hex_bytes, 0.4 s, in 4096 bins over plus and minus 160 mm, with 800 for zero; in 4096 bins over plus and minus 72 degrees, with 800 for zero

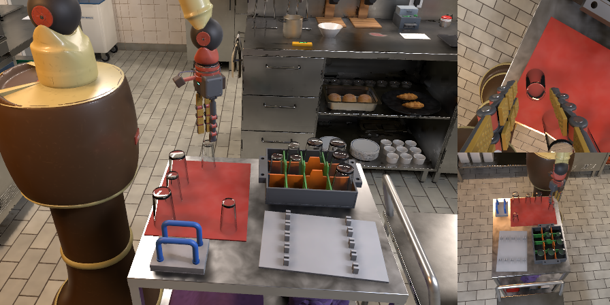R -55 570 1003, -1 100 0, 43 0 -91, 46. Base. Camera 699, 0 54 84, 100 0 0

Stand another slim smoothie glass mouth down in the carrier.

8058299607F97FF800A79800800800
